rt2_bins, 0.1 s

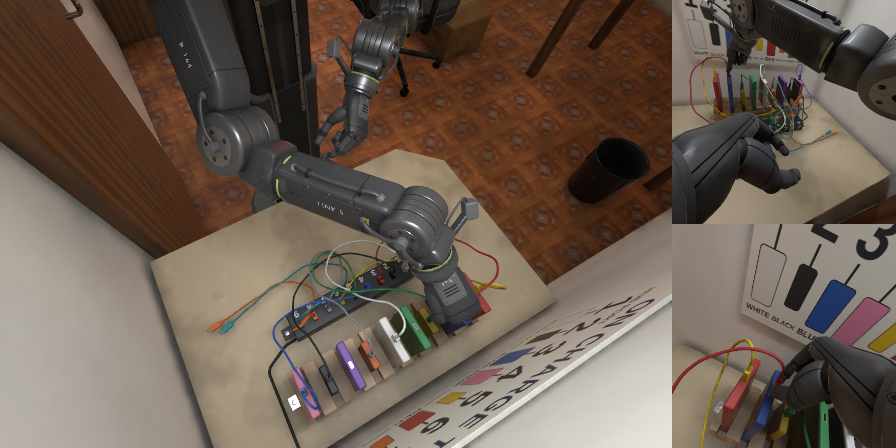R 674 -98 190, 5 30 -95, 99 -17 0, 0, tips 15 31 104, 13 49 106, 5 38 52, -8 36 47, -18 35 42. L 312 -116 204, -19 -73 -66, -98 17 10, 11, tips 13 -23 104, 13 -56 105, 5 -37 62, -9 -34 55, -18 -33 50. Base. Camera 671 -340 759, -35 25 -90, 57 82 1

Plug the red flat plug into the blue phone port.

0 128 128 128 128 128 128 254 128 128 128 128 128 128 128 128 128 128 128 128 128 128 128 128 128 128 128 128 128 220 128 128 128 128 128 128 128 128 128 128 128 128 128 128 128 128 128 128
